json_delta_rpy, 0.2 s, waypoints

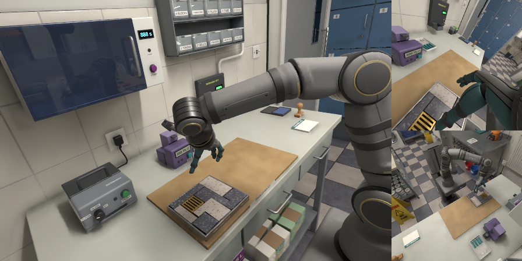R 444 142 155, 28 11 -95, 3 -99 -10, 81, tips 13 -10 103, 18 89 104, 3 89 106. Base. Camera 61 484 494, 69 -59 -41, -69 -72 -13

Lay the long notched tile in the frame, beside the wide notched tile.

{"done": true}
